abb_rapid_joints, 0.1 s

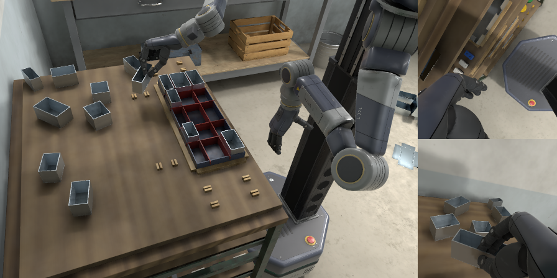R joints 57 62 -104 115 2 -76 106, 524 -184 1014, 43 18 -89, 81 -52 29, 0, tips 15 40 124, 23 53 125, 7 51 125, -10 43 56, -22 42 51. L joints 51 37 -130 125 29 -103 75, 140 88 880, -60 23 -76, -75 15 64, 96, tips 15 12 123, 21 -106 124, 4 -106 125, -13 -107 122, -28 -104 102. Torso joints 666. Base. Camera 693 664 1576, -30 -65 -70, -93 36 6
T_ROB_R: MoveAbsJ [57.3,61.5,-104.4,115.2,1.8,-76.0,106.1], vmax, fine, tool0;
T_ROB_R: g_MoveTo 0.0;
T_ROB_R: Set_thumb [15.2,40.0,123.6];
T_ROB_R: Set_index [23.4,53.0,124.9];
T_ROB_R: Set_middle [6.8,51.4,124.7];
T_ROB_R: Set_ring [-10.0,43.2,55.6];
T_ROB_R: Set_little [-22.0,42.1,51.1];
T_ROB_L: MoveAbsJ [50.8,37.0,-130.2,124.7,29.1,-103.0,75.2], vmax, fine, tool0;
T_ROB_L: g_MoveTo 96.0;
T_ROB_L: Set_thumb [15.1,12.0,123.1];
T_ROB_L: Set_index [21.1,-105.7,124.2];
T_ROB_L: Set_middle [4.0,-106.2,125.3];
T_ROB_L: Set_ring [-12.5,-106.9,121.6];
T_ROB_L: Set_little [-28.1,-104.4,102.2];
Set_torso [666.2];
Set_base [0.0,0.0,0.0];

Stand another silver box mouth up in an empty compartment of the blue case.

T_ROB_R: MoveAbsJ [57.4,61.4,-110.0,120.7,-1.9,-73.2,105.0], vmax, fine, tool0;
T_ROB_R: g_MoveTo 0.1;
T_ROB_R: Set_thumb [15.6,51.9,119.5];
T_ROB_R: Set_index [22.2,47.4,122.7];
T_ROB_R: Set_middle [5.6,46.6,122.1];
T_ROB_R: Set_ring [-10.3,42.6,55.6];
T_ROB_R: Set_little [-21.6,42.1,51.2];
T_ROB_L: MoveAbsJ [50.7,37.0,-130.0,124.7,29.2,-103.1,75.1], vmax, fine, tool0;
